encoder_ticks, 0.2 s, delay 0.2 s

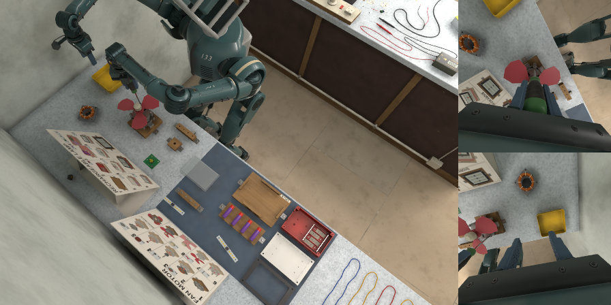R joints 131 53 -119 90 -66 95 22, 472 -323 295, 1 0 -100, 18 -98 0, 56. L joints 108 -6 -89 75 108 -93 -43, 400 -118 251, 0 0 -100, -82 58 1, 29. Torso joints 366. Base. Camera 599 780 1422, -25 -31 -92, -77 64 0
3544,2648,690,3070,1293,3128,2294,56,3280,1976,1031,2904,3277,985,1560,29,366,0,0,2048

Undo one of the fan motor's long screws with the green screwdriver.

3543,2649,689,3072,1292,3126,2295,56,3244,1980,1072,2919,3231,954,938,1,368,0,0,2048
